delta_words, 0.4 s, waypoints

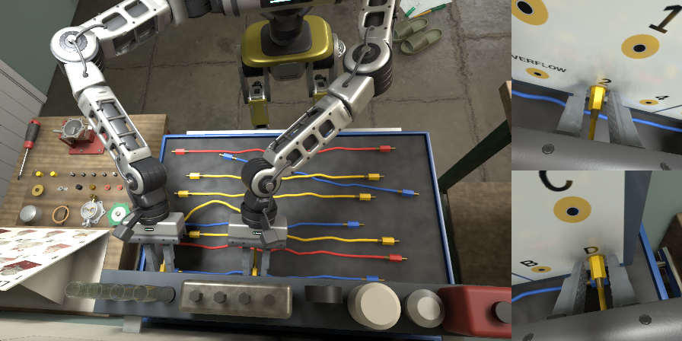R -285 685 66, -3 67 -74, -100 0 5, 25. L -85 685 55, -13 66 -74, -99 -14 5, 25. Base. Camera 748, -11 92 38, 99 12 0

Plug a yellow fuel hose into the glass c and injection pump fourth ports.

R right 6 up 89 away 60 cw 19 L right 61 up 89 away 56 tipaway 1 ccw 19 tipright 2 B500500500
